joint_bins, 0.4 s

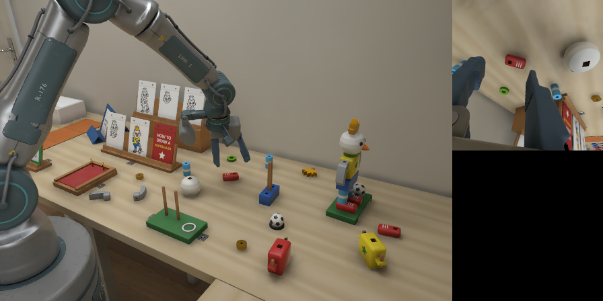R joints -17 29 107 21 38 -76, 547 216 834, 6 26 -96, -97 24 0, 72. Torso joints 53. Camera 258 -709 1329, 29 86 -43, 94 -33 -3

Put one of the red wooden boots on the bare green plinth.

128 127 128 127 129 129 204 113
